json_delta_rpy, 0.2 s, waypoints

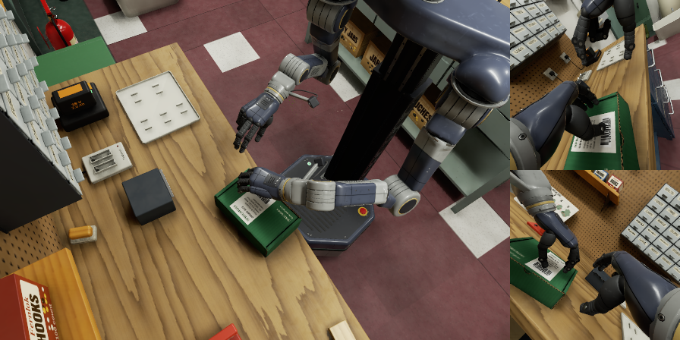R 434 -138 1041, 52 7 -85, 84 12 53, 80, tips 15 -1 124, 23 94 126, 6 94 125, -10 40 66, -21 39 60. L 494 -44 980, 10 -29 -95, -30 90 -31, 40, tips 15 -19 124, 21 -74 126, 4 -75 126, -12 -75 122, -27 -77 109. Base. Camera 827 245 1899, -35 -32 -88, -73 68 5

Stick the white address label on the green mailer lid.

{"right": {"position": {"x": -0.6, "y": 0.1, "z": 0.1}, "thumb": {"thumb_x": 0.1, "thumb_y": 0.1, "thumb_z": 0.0}, "index": {"index_x": 0.0, "index_y": 0.0, "index_z": -0.1}, "middle": {"middle_x": -0.1, "middle_y": 0.2, "middle_z": 0.0}, "ring": {"ring_x": -0.1, "ring_y": 0.1, "ring_z": -0.4}, "little": {"little_x": 0.2, "little_y": -0.1, "little_z": 0.1}}, "left": {"position": {"x": -7.7, "y": 0.3, "z": -5.5}, "thumb": {"thumb_x": 0.1, "thumb_y": 0.3, "thumb_z": 0.0}, "index": {"index_x": 0.0, "index_y": -0.2, "index_z": 0.0}, "middle": {"middle_x": 0.0, "middle_y": -0.2, "middle_z": 0.0}, "ring": {"ring_x": 0.0, "ring_y": -0.4, "ring_z": 0.0}, "little": {"little_x": -0.1, "little_y": 0.2, "little_z": 0.0}}}
